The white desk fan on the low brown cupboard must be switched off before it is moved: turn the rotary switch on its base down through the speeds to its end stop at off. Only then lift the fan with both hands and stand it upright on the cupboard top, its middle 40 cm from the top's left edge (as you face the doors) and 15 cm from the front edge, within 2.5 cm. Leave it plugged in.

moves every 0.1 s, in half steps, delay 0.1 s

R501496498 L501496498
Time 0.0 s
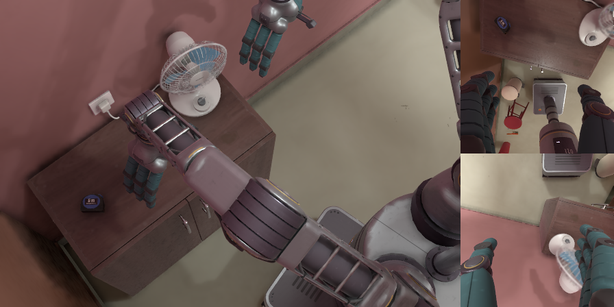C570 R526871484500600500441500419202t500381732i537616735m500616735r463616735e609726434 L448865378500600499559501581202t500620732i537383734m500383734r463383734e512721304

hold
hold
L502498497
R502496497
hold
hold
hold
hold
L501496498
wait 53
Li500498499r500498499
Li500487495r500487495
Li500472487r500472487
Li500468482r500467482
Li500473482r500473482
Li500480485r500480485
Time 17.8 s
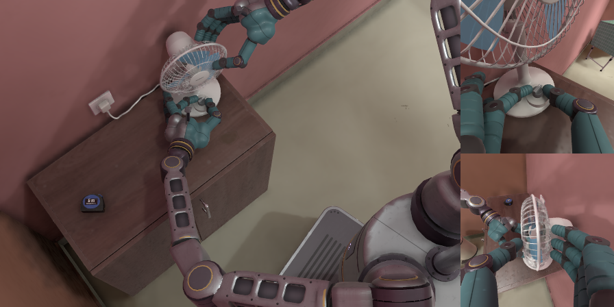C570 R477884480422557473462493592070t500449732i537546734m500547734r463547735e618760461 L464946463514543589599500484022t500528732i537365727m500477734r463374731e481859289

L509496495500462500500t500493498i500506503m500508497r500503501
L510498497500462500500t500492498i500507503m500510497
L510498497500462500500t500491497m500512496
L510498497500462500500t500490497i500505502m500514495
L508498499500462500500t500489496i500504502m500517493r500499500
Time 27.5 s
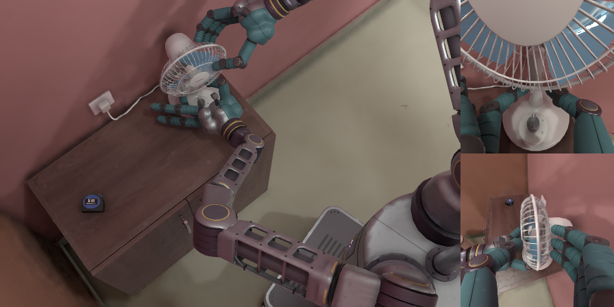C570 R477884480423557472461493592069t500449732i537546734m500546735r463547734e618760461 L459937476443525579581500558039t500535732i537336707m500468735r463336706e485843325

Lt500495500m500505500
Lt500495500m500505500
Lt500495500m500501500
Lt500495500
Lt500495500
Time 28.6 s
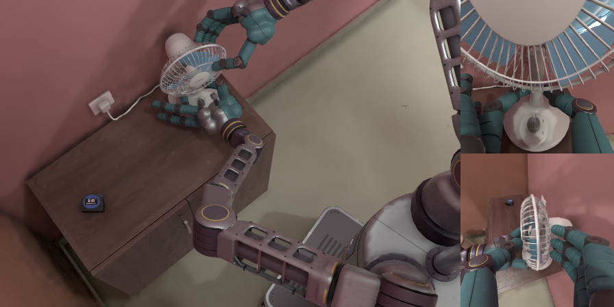C570 R477884480423556471461493592069t500449732i537545734m500546735r463547734e618760461 L459937476443525579581500558023t500526731i537346715m500474734r463346715e485843325

R503488502 L502486497i500511507r500511507
R503474502 L502474497i500511507r500511507
R501454496 L499452492i500511506r500511506
R498430483 L494428482i500511506r500511506
R491418460 L481418460i500510505r500510505
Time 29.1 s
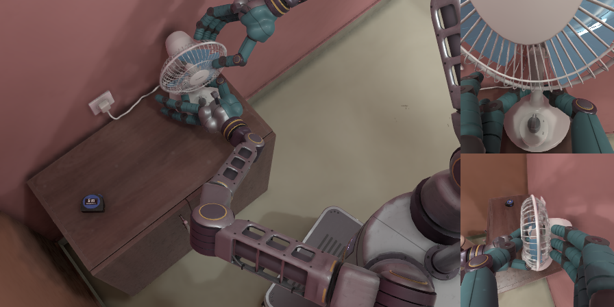C570 R477880480423557472462494592069t500449732i537546735m500546735r463547734e618757460 L459934476444525579581500558023t500526731i537364727m500475734r463364727e484841324

R479426436 L473420433i500510505r500509504
R468446414 L461438411
R463462405 L455456401
R462478402 L455472399
R465486402 L456478397
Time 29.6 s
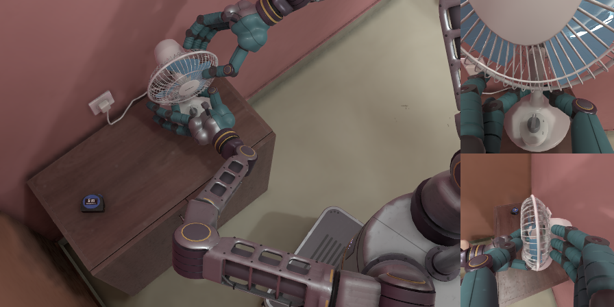C570 R469867461423557472462494592069t500449732i537546735m500546735r463547734e618745453 L452921457444526579582500558023t500526731i537375732m500475734r463374731e475827309

R467490400 L456482397
R465492399 L457484395
R463496398 L456486394
R464498400 L456488394
R464500400 L455490396
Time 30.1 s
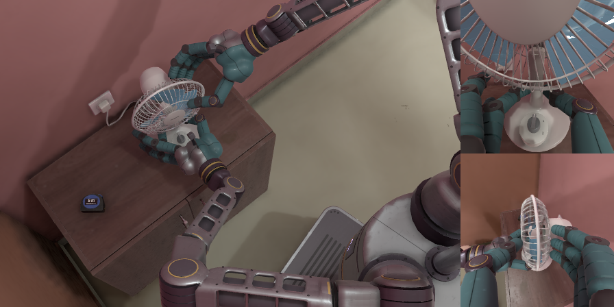C570 R459866436423557472462494592069t500449732i537546735m500546735r463546734e615745452 L443920432444526579582500558023t500526731i537375732m500475735r463374731e470821287

R465506402 L457494395
R467516406 L461506401
R470528415 L465518412
R480542441 L473532433
R491550470 L484542462
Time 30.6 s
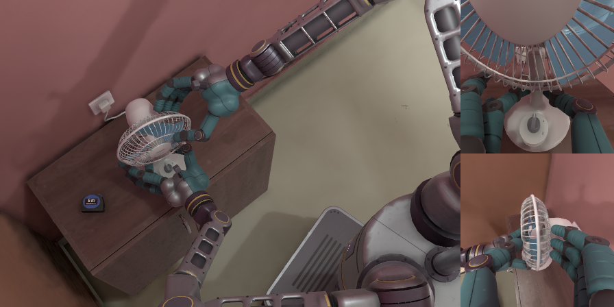C570 R450871411423558473462494592069t500449732i537546735m500546735r463547734e610758458 L433925408444526579582500558023t500526731i537375732m500475734r463374731e470820266

R501548493e500612538 L497540488
R505538504e505588529 L501530496
R506526505e504560518 L502516497
R506516502 L502506497
R506510502 L501502496
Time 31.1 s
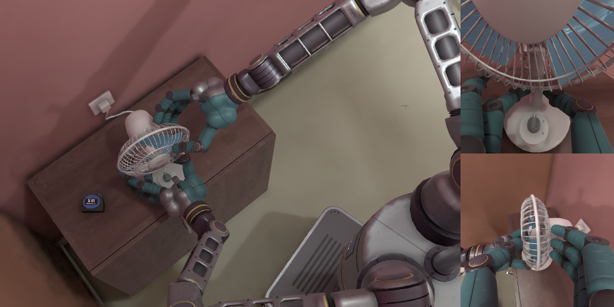C570 R449882409423557472462494592069t500449732i537546735m500546735r463547734e610779466 L432936405444525579582500558023t500526731i537375732m500475734r463374731e471829264

R503506502 L501498498
R503502502 L501496498
hold
hold
hold
R502502504
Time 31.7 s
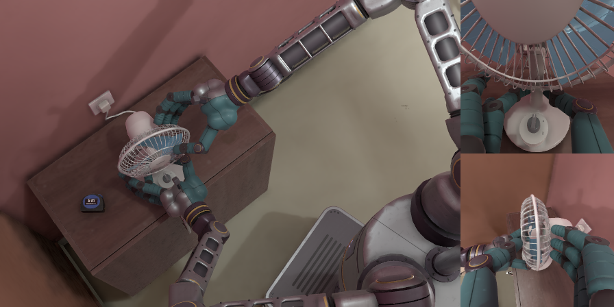C570 R449884409422556472462494592069t500449732i537546735m500546734r463547734e610782467 L431937405444525579581500558023t500526731i537375732m500475734r463374731e471831264

R503506505 L504498498
R503508505 L504502498
R504494501500500500500 L503492500
hold
hold
L503492500
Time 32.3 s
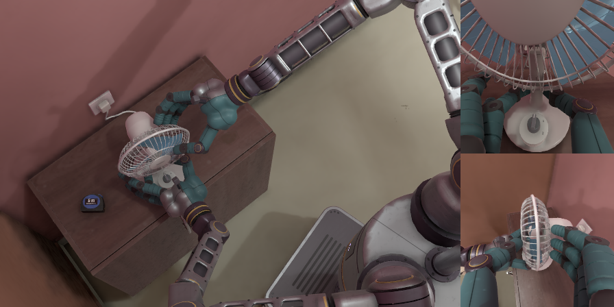C570 R449884409423556471461494592069t500449732i537545734m500546734r463546734e610781466 L431937405444525579581500558023t500526731i537375732m500475734r463374731e471831264

hold
hold
L503494500
R503496500
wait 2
R503494500500500500500 L503492500
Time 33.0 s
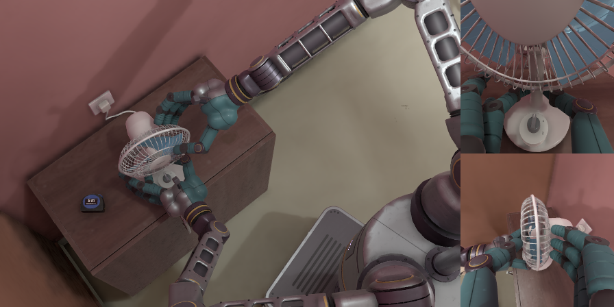C570 R449884408423556471461494592069t500449732i537545734m500546734r463546734e610781466 L431937405444525579581500558023t500526731i537375732m500475734r463374731e471831264

hold
hold
R504494498
R504496498t500518496i500492497m500492498r500491498 L501496498t500484494m500527489r500501501
Rt500508499i500496499m500496499r500496499 Lt500493498m500512496r500501500
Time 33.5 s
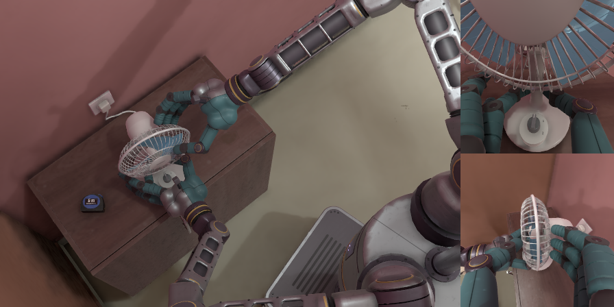C570 R449884408423557471461494592069t500449732i537545734m500546734r463546734e610780466 L432937405444525579581500558023t500526731i537375732m500475734r463375732e471831264

Rt500499500i500500501m500501500r500501500 Lt500501500m500500501r500500499
Rt500499500i500501500 Lm500499500r500499499
Rt500499500i500502500m500502500r500502500 Lt500501500m500499500r500499500
Rt500499500i500503500m500503500r500502500 Lt500501499m500498499
Rt500497500i500504500m500504500r500504500 Lt500503499m500496499
Rt500491499i500511500m500510500r500510500 Lt500510500i500481490m500491500r500482491
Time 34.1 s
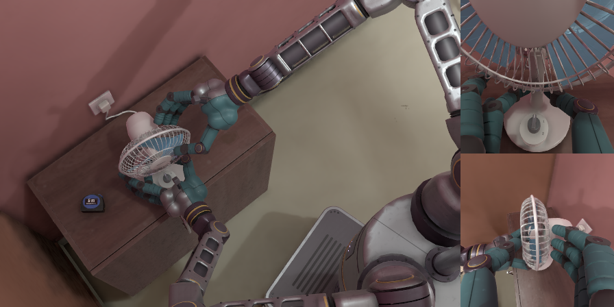C570 R449883408423556471461494592077t500444732i537549734m500549734r463550734e610780466 L431937405444525579581500558030t500530731i537375732m500471734r463374731e471831264

Rt500484499i500515500m500515500r500515500 Lt500517500i500478488m500487500r500473485
Rt500482499i500518500m500518500r500517500 Lt500517500i500478487m500485500r500474484
Rt500483500i500518500m500518500r500518500 Lt500511500i500479485r500481486
Ri500514500m500514500r500514500 Li500484487r500488490
Li500489491r500492493
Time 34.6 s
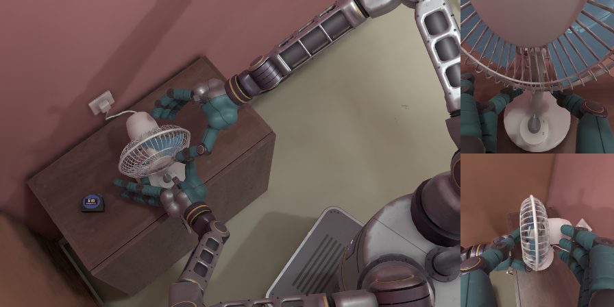C570 R449883409423556471461494592119t500424731i537572735m500572735r463572734e610781466 L431937405443525579581500558064t500548732i537344714m500455735r463342712e471831264

hold
Li500497498
Lr500499499
hold
hold
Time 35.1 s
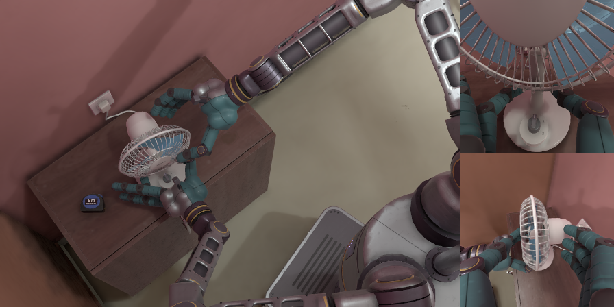C570 R449883408423556471461494592128t500421732i537577735m500577734r463577734e610781466 L431937405444525579581500558066t500548732i537337708m500454735r463337707e471831264

L503496500i500498498
R508494503 L509496492i500498498
R515488507 L517498478
R529478515 L530496458i500497497
R541468519 L543492442
R553458524 L554484428
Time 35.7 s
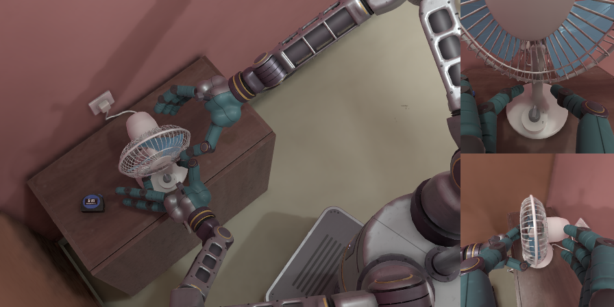C570 R453881411423556471461494592128t500421732i537577735m500577734r463577734e613778466 L436937399443525579581500558066t500548732i537338709m500454735r463336707e472830261

R561454523500500500500 L559480422
R564452522 L559476419
R563456517 L558470423
R555460510 L550470433
R546468506 L543472442
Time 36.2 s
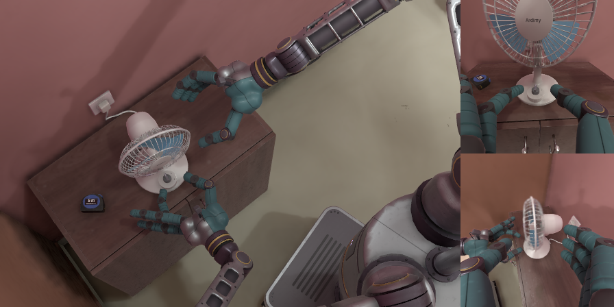C570 R468870417422556472462493592128t500421732i537577735m500577734r463577734e627764465 L450932379443526578581500559066t500548732i537339709m500454735r463336707e474825245

R536476503 L530476458
R526484503 L521482470
R516490500 L512488484
hold
hold
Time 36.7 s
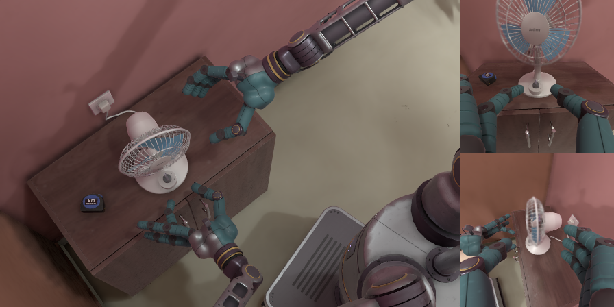C570 R475866418422556472462494592128t500421732i537577735m500577734r463577734e634755462 L456928370443525579581500558066t500548732i537339709m500454735r463336707e476821236

hold
hold
hold
hold
R504496501
hold
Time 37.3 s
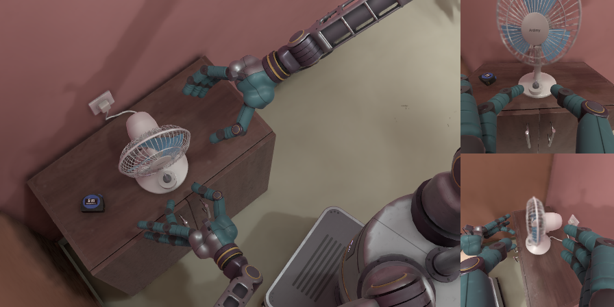C570 R475866417423556471461494592128t500421732i537577735m500577734r463577734e634754462 L456928370443525579581500558066t500548732i537339709m500454735r463336707e476821236

hold
R504498498
hold
hold
R503496500
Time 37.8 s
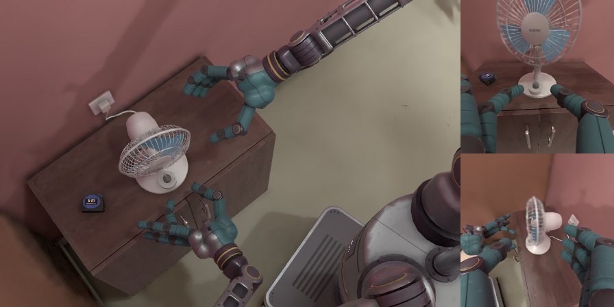C570 R475866418423556471461494592128t500421732i537577735m500577734r463577734e634754462 L456928370443525579581500558066t500548732i537339709m500454735r463336707e476821236

hold
hold
hold
hold
hold
hold
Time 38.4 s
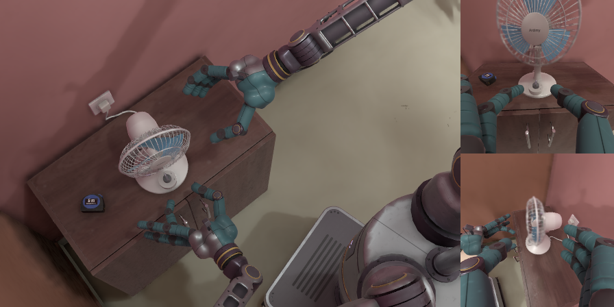C570 R475865418423556471461494592128t500421732i537577735m500577734r463577734e634754461 L456928370443525579581500558066t500548732i537339709m500454735r463336707e476821236

hold
hold
hold
hold
hold
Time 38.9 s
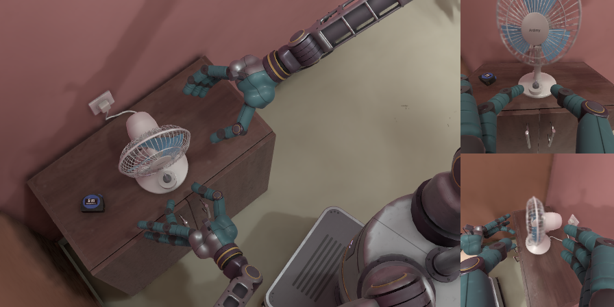C570 R475865418423556471461494592128t500421732i537577735m500577734r463577734e634754461 L456928370443525579581500558066t500548732i537339709m500454735r463336707e476821236

done
